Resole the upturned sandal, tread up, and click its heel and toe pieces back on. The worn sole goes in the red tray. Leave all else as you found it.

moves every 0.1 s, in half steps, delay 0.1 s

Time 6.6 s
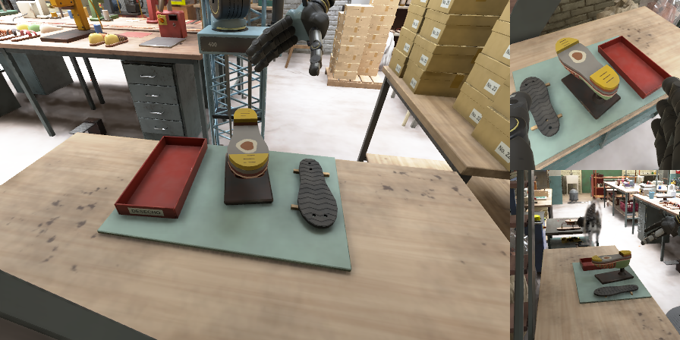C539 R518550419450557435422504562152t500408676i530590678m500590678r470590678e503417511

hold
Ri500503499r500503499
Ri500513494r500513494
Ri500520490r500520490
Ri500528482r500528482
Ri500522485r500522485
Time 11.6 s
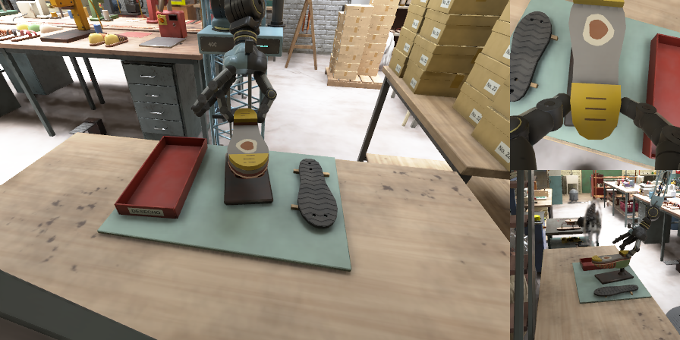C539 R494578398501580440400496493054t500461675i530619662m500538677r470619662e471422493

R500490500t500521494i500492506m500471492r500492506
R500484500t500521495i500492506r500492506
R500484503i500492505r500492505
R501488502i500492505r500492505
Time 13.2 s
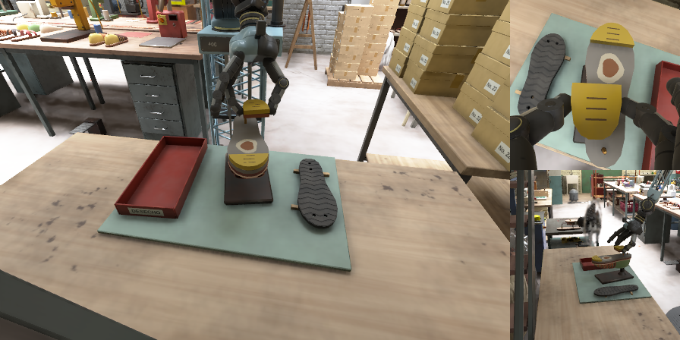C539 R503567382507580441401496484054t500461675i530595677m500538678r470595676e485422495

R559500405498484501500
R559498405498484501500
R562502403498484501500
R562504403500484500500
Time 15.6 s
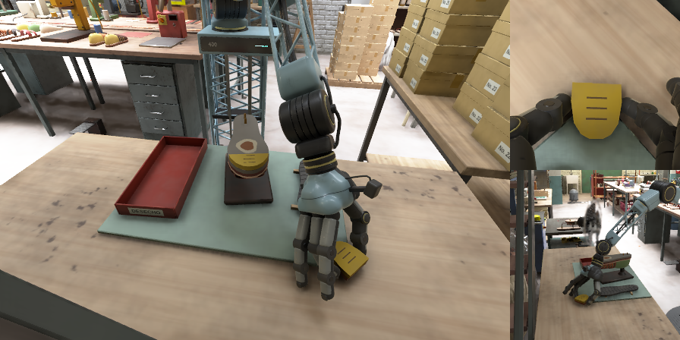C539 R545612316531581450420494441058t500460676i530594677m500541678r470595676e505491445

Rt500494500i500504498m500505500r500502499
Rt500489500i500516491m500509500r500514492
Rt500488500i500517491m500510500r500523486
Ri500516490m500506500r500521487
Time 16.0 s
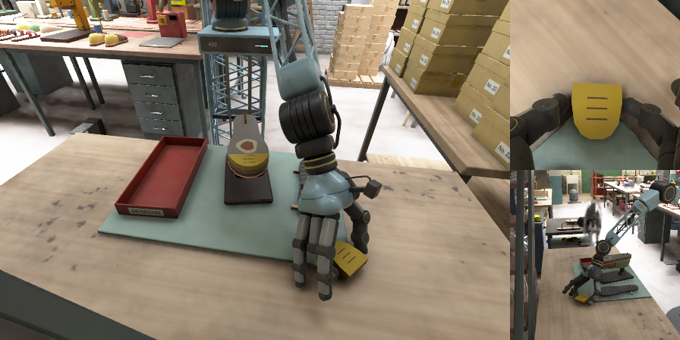C539 R545612316531581450420494441073t500452676i530607670m500548678r470607670e505491445

Ri500516489r500515489
Rt500497500i500513490r500509493
Rt500499500r500506495
Ri500503497
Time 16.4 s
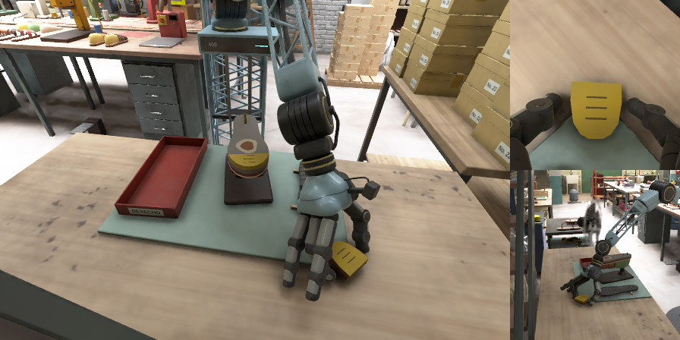C539 R544612316532581450420495441080t500447676i530623659m500550678r470623658e504491444

Ri500502498r500502499
Ri500502498
Ri500504496
R500492500
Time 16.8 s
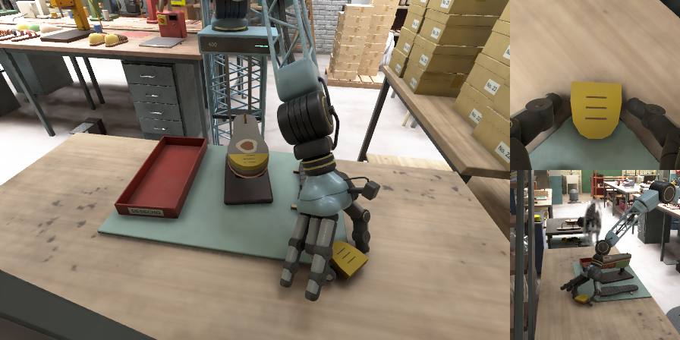C539 R544612316532581450420495441080t500447676i530622660m500550678r470625657e504491444

R500478500
R492456506499502498500i500504496
R479436519499508498500i500503497
R461422532499514498500t500496500m500504500
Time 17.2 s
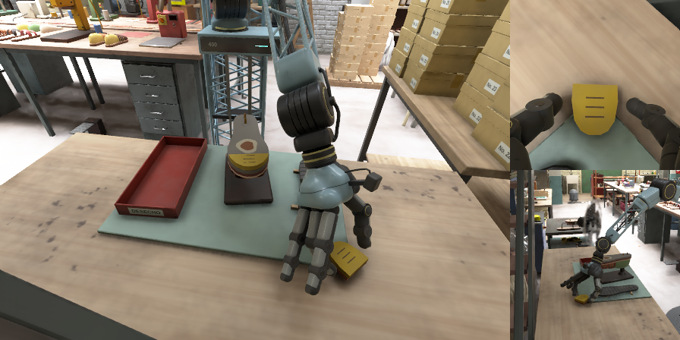C539 R543605318531580449418495443080t500447676i530622660m500550678r470625657e503484447

R448416544499520498500m500505500
R439418549499522498500
R436420551499524498500i500503497
R436422551499524498500
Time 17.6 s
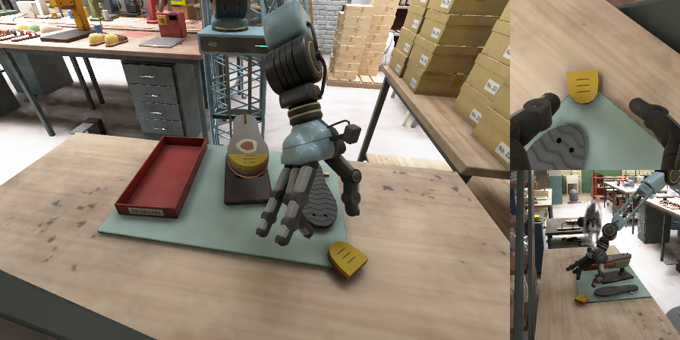C539 R529586329523578443410496458088t500444676i530621661m500555678r470625657e500463457

R435424554499524498500
R432430556499526498500i500503497
R427436560497526500500
R423450564497526500500
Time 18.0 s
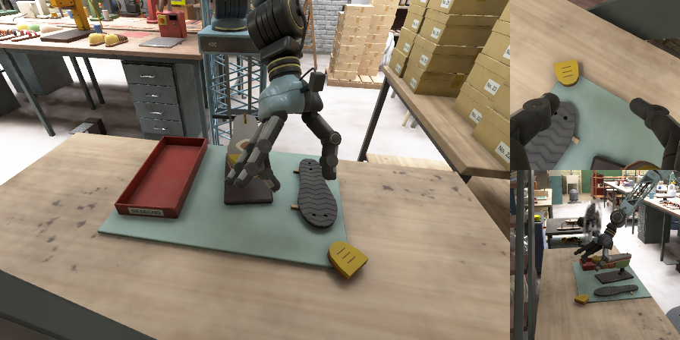C539 R517573339515577438404496472088t500444676i530619662m500555678r470625657e497445469

R417466566497526500500i500503497
R417484566499524498500
R425498560500520500500i500503497
R442510546500516500500i500507494
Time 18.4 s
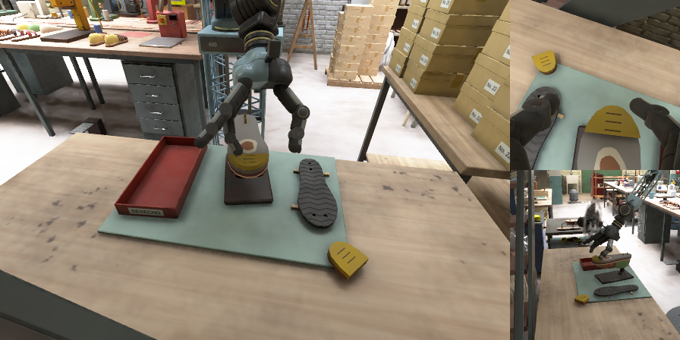C539 R499569353504576435401496490088t500444676i530617663m500555678r470625657e488435478

R468520527
R486522511500504500500
hold
hold
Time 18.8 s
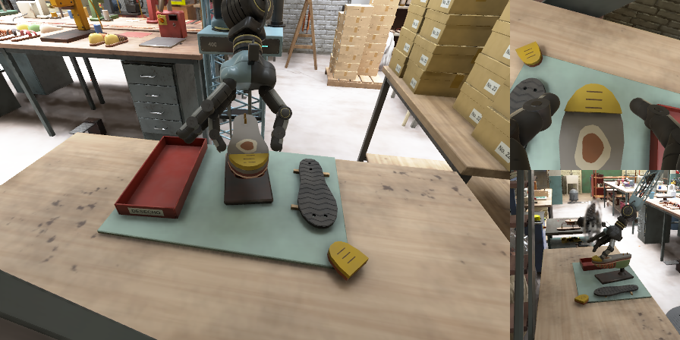C539 R497572355502575434400497493088t500444676i530624657m500555678r470625657e483434477

hold
R500502500
R499512498501500502500
R499524498
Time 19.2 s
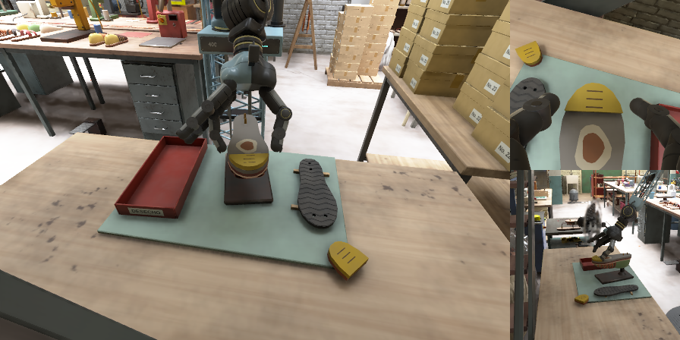C539 R497572355502576435400496493088t500444676i530625657m500555678r470625657e483435477

R500532500
R497530500
R498516501
hold
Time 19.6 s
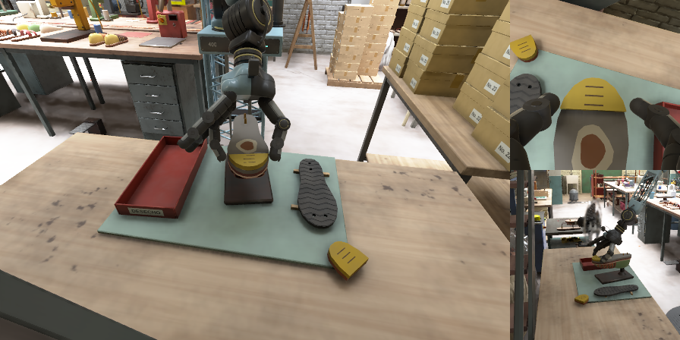C539 R497578355502576435400496493088t500444676i530625657m500555678r470625657e480438473

R500500500
Rt500502500m500498500
Rt500506500m500495500
Rt500509500m500491500
Rt500511500m500489500
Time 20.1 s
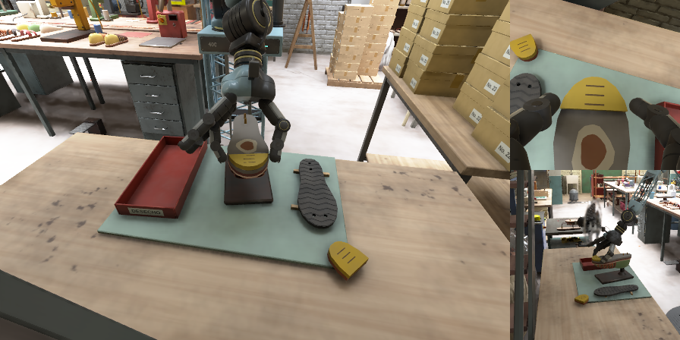C539 R497578355502576435400496493080t500447676i530625657m500551678r470625657e480438473

Rt500499500m500488500
Rt500504500i500499500m500493499
Rt500515498i500496503m500479496r500496503
Rt500526496i500493506m500466492r500493506
